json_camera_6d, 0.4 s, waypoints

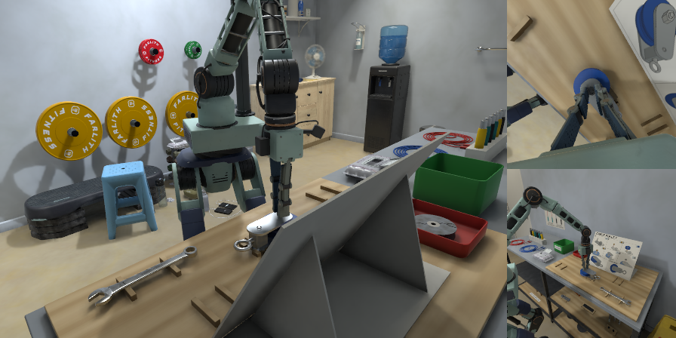R 62 82 738, 4 94 35, 36 31 -88, 16. Base. Camera 424, -4 -94 -35
{"arm": {"position": [0.062, 0.082, 0.738], "rotation": [0.933, -0.159, 0.324, 0.359, 0.314, -0.879], "gripper": 0.016}, "base": [0.000, 0.000, 0.000]}

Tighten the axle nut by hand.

{"arm": {"position": [0.062, 0.083, 0.738], "rotation": [0.869, 0.138, -0.475, -0.493, 0.324, -0.807], "gripper": 0.000}, "base": [0.000, 0.000, 0.000]}
